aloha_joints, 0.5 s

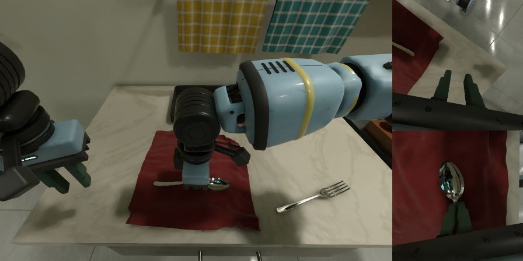R joints 136 13 -103 107 99 -77 3, 429 -1 826, 0 0 -100, -100 3 0, 5. L joints 150 56 -99 133 -71 90 -85, 377 223 921, 0 0 -100, -34 94 0, 26. Torso joints 301. Base. Head 0 45. Camera 227 0 1204, 71 0 -71, 0 -100 0
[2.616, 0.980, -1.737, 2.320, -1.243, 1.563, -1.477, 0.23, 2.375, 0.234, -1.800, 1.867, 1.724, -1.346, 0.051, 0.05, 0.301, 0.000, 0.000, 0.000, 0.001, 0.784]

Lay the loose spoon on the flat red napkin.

[2.615, 0.980, -1.736, 2.320, -1.243, 1.564, -1.477, 0.23, 2.363, 0.233, -1.809, 1.867, 1.708, -1.337, 0.054, 0.00, 0.301, 0.000, 0.000, 0.000, 0.001, 0.784]
